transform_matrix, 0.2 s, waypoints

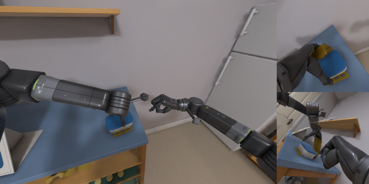R 521 -23 950, -3 83 -56, -2 56 83, 0, tips 21 44 80, 18 48 125, 6 44 74, -10 40 67, -22 39 60. L 486 142 946, 13 7 -99, -86 -49 -14, 96, tips 16 22 117, 21 -114 119, 5 -114 121, -13 -117 116, -28 -111 97. Base. Head 5 28. Camera 143 8 1324, 82 8 -57, 9 -100 -1
right matrix: -0.999 -0.018 -0.034 0.521 -0.038 0.560 0.827 -0.023 0.004 0.828 -0.560 0.950; gripper: 0.000; thumb: 0.021 0.044 0.080; index: 0.018 0.048 0.125; middle: 0.006 0.044 0.074; ring: -0.010 0.040 0.067; little: -0.022 0.039 0.060
left matrix: 0.496 -0.859 0.126 0.486 -0.868 -0.492 0.068 0.142 0.003 -0.143 -0.990 0.946; gripper: 0.096; thumb: 0.016 0.022 0.117; index: 0.021 -0.114 0.119; middle: 0.005 -0.114 0.121; ring: -0.013 -0.117 0.116; little: -0.028 -0.111 0.097
base: 0.000 0.000 0.000
head: 0.090 0.490

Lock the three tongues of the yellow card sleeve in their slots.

right matrix: -0.999 -0.018 -0.034 0.521 -0.038 0.560 0.827 -0.023 0.004 0.828 -0.561 0.950; index: 0.017 0.048 0.125
left matrix: 0.496 -0.862 0.100 0.504 -0.868 -0.493 0.058 0.152 0.000 -0.115 -0.993 0.998; thumb: 0.015 0.022 0.117; index: 0.021 -0.116 0.118; middle: 0.004 -0.116 0.120; little: -0.029 -0.113 0.095
